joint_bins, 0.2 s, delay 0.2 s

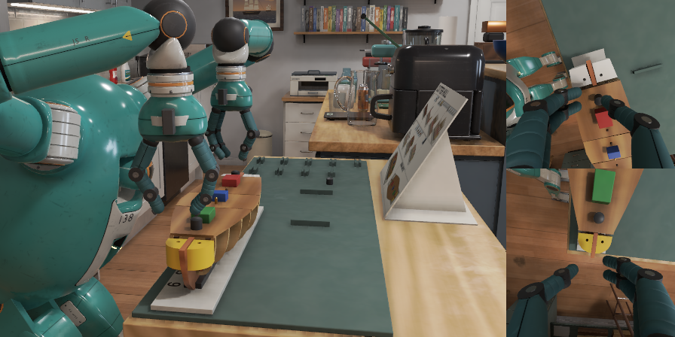R joints 114 115 -65 115 115 -102 21, 375 -418 167, 1 1 -100, 98 17 1, 35, tips 0 -27 146, 12 25 146, -12 26 146. L joints 139 45 -75 109 -63 90 77, 371 -14 156, 1 0 -100, 95 -32 1, 27, tips 0 24 147, 12 -21 146, -12 -21 146. Torso joints 381. Base. Camera 597 -1119 384, -16 96 -23, 99 16 0

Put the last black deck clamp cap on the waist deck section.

127 143 124 128 128 129 112 71 128 128 128 128 128 128 128 128 128 120 149 122 130 122 127 121 56 128 128 128 128 127 128 128 127 128 128 128 128 128
